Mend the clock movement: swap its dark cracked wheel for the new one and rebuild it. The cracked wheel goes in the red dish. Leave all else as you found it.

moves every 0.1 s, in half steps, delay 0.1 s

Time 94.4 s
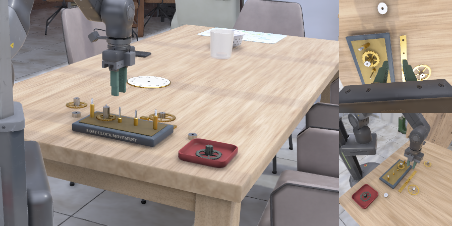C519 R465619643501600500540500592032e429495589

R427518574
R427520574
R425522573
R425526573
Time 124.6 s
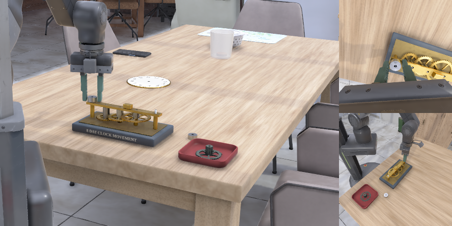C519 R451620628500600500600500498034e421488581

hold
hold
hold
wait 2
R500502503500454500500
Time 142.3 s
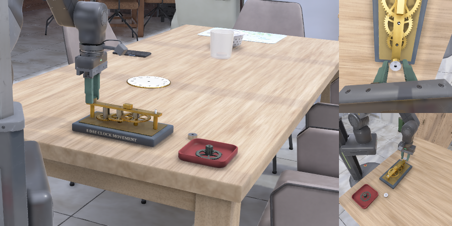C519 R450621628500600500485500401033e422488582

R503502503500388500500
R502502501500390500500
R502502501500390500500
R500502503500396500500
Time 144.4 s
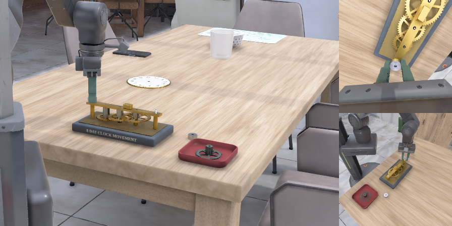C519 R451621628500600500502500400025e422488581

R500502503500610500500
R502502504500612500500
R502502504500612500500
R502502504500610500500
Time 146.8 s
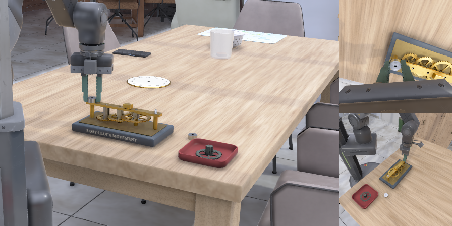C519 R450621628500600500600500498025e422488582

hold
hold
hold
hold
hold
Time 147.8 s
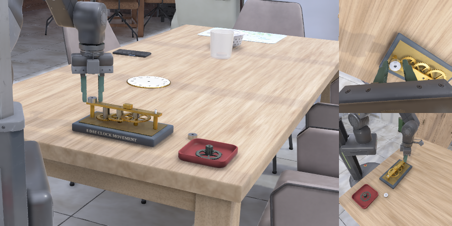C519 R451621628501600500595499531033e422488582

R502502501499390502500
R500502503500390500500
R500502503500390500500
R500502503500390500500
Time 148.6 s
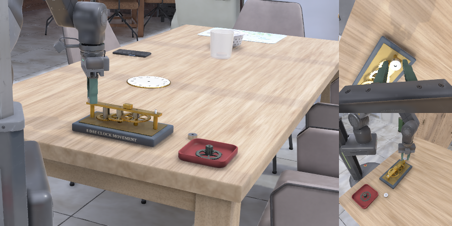C519 R451621628500600501462500593033e422488581

R500502503500436500500
R500502503500476500500
hold
R503502503500500500483
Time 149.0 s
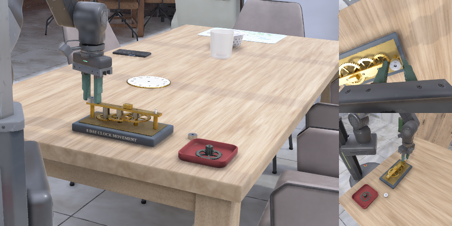C519 R450621628500600500423500563033e422488582

hold
R502502501
hold
R502502501500508500500
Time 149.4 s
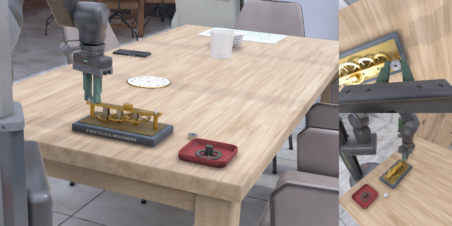C519 R451621628500600500422499563025e422488582

R502502501500546500500
R502502501500586500500
R500502503500604500500
R500502503499606502500
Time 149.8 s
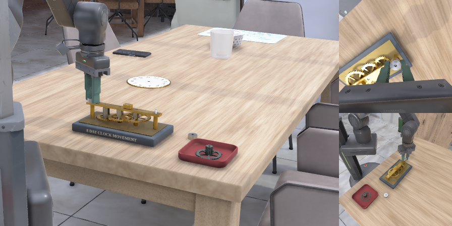C519 R451621628500600501447499585024e422488582

R500502503499608502500
R500502503500608500500
R500502503500608500500
R500502503500608500500
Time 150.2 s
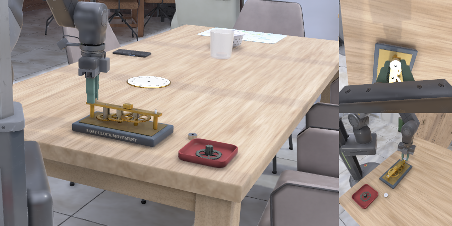C519 R451621628500600500524500597024e422488582

R500502503500608500500
R500502506500606500500
R500502506500588500500
R500502506500570500500
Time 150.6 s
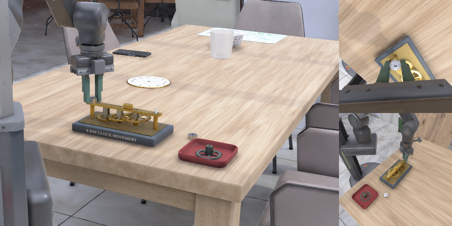C519 R451621627500600500587500550024e422488582

R500502506500562500500
R502502504500558500510
R502502504502538501500
hold
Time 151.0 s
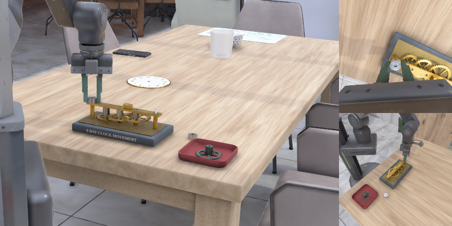C519 R450621628500600499600500504025e422488582

hold
hold
hold
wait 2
R500488503
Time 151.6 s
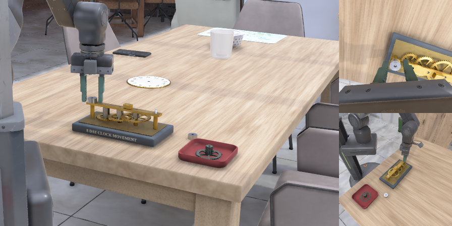C519 R451621628500600500600500498034e422488582

R507476501498494499500
R537466495500462500500
R567464487500426500500
R588470482500408500500
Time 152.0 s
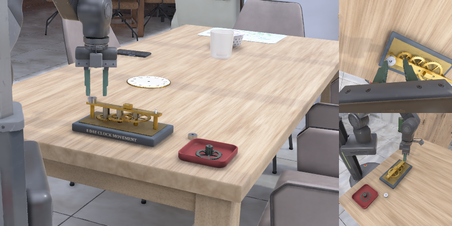C519 R456615627500600500598500517034e422486578

R598480479500402500500
R601490479500402500500
R602496481498402499500
R602502481498400499500
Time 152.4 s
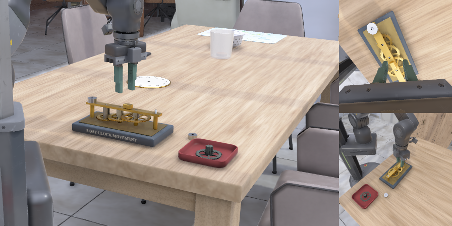C519 R476611622500600501563500578034e432486574

R602508478500400500500
R602514478500402500500
R599522478500402500500
R595532480498400499500
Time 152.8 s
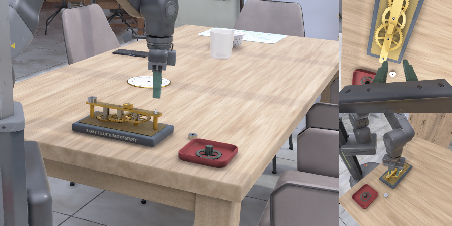C519 R498612616499600500494500600034e444490574

R591544481500400497500
R580560485501400498500
R566572489500404500500
R541572493500420500500
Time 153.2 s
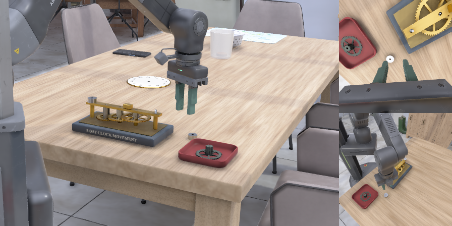C519 R517623612499600500428499569034e458499577

R521560497500438500500
R507534501500466497500
R502512501500488497500
hold
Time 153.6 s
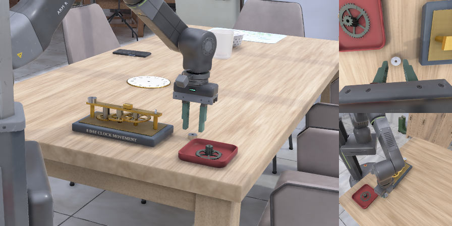C519 R521633611500600500408500538034e466508580

hold
R500518503
R499532504
R500532503
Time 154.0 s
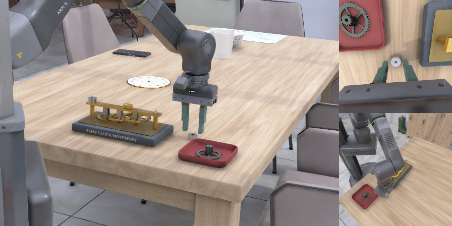C519 R521635611500600500407500538034e466508581

R500522503
R500512503
R500506503
hold
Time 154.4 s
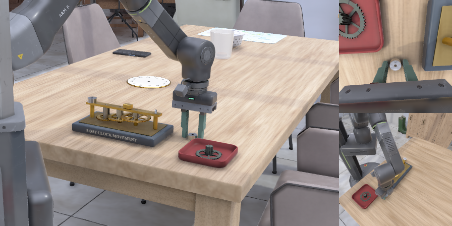C519 R521639611500600500407500538034e467511583

R500502500500500500485
hold
hold
hold
hold
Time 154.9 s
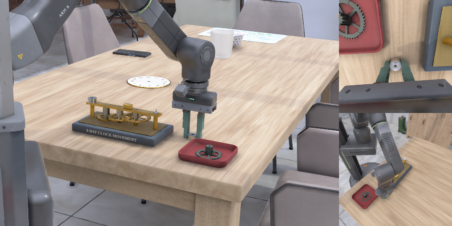C519 R521639611500600500407500538025e467511583

R500502503
R500502503500500500494
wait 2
R502498501
R500490503499494502500
R499470502499456502500
R496452502500416500500
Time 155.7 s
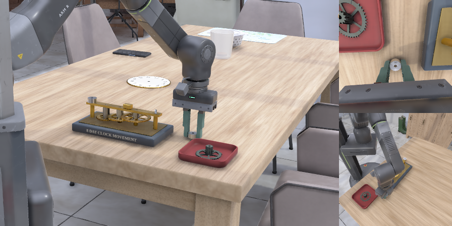C519 R521638611499600500405500532025e467511582

R490442499500398500500
R484444500500396500500
R477448499500394500500
R470450498500394500500
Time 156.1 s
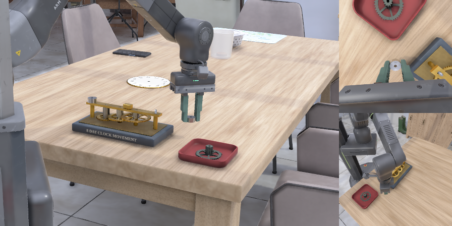C519 R518625611500600500409500459025e462503578

R463456497500394500500
R457462497500394500500
R450472496500394500500
R447480494500394500500
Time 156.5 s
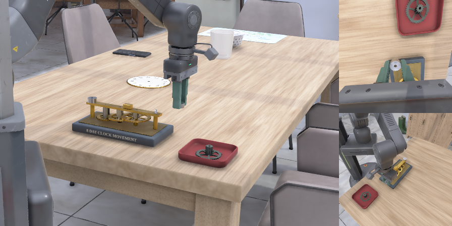C519 R510616610500600500466500406025e454495574

R444492494499394502500
R446502495499396502500
R457514497500412500500
R474522499500432500500
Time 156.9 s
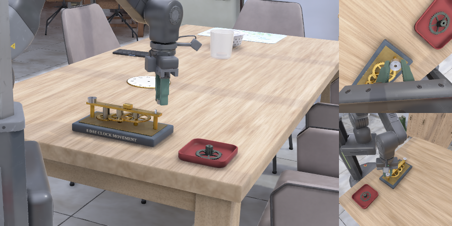C519 R498614608500600500541500409025e446490571

R489516501500462500500
hold
R502502501
hold
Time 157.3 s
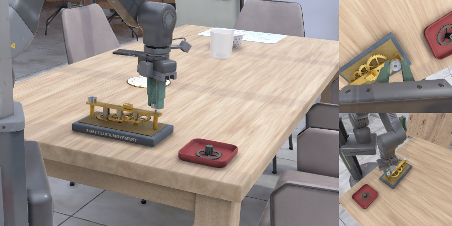C519 R495617608500600500561500421025e445490572

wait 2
R500504503
R503506503
R503508503
R503512503
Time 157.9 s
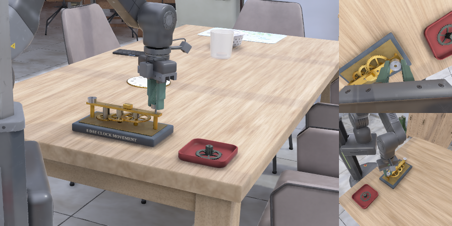C519 R495617608500600500561500421025e446490572

R500514503
R500512503
R502510501
hold
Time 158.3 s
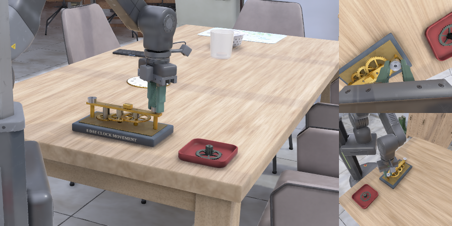C519 R495620608500600500561500421025e447491574

hold
R502502501500546500500
R502502501500592500500
R502502501500608500500
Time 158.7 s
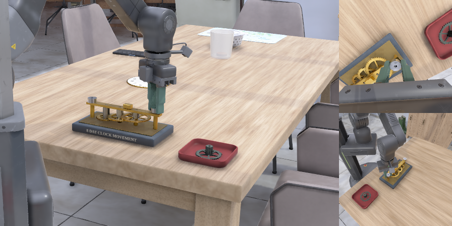C519 R495620608500600500550500414025e447491574

R502502501500610500500
R500502503500612500500
R500502503500612500500
R502502504500610500500
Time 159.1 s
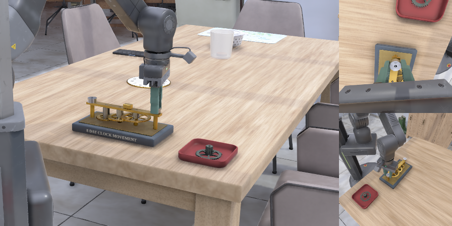C519 R495620608500600500471500404025e447491574

R502502504500610500500
R502502504500610500500
R502502504500612500500
R502502504500612500500
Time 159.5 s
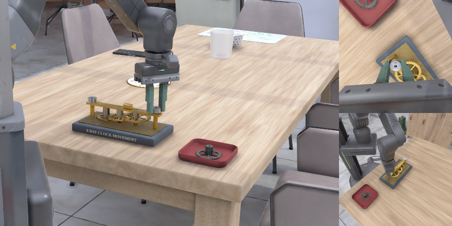C519 R495620608500600500410500457025e447491574

R502502504500610500500
R502502504500610500500
R503502503500612500500
R503502503500612500500
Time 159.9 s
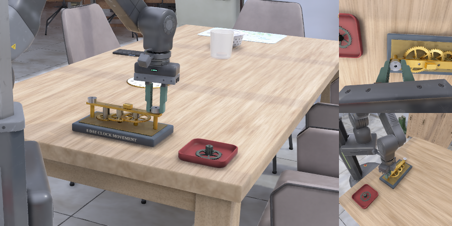C519 R495620608500600500407500537025e447491574

R503502503500612500500
R503502503500610500500
R503502503500610500500
R503502503500612500500
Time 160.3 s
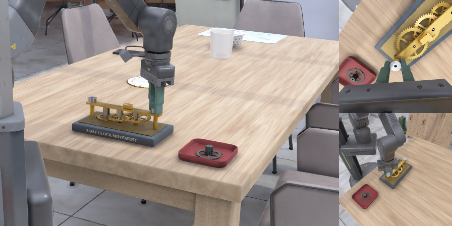C519 R495620608500600500465500594025e447491574

R503502503500612500500
R503502503500610500500
R503502503500610500500
R503502503500612500500
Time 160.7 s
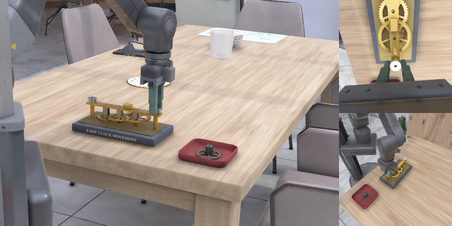C519 R495620608500600500546500589025e447491574

R503502503500612500500
R503502503500610500500
R503502503500610500500
R503502503500612500500
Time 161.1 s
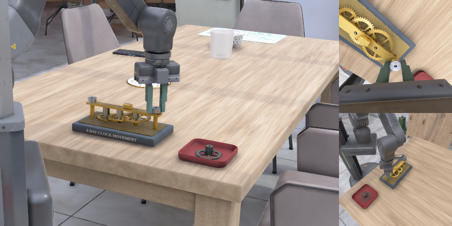C519 R495620608500600500596500526025e447491574

R502502501498604499510
R502502501500566500508
R502502501500524500500
hold
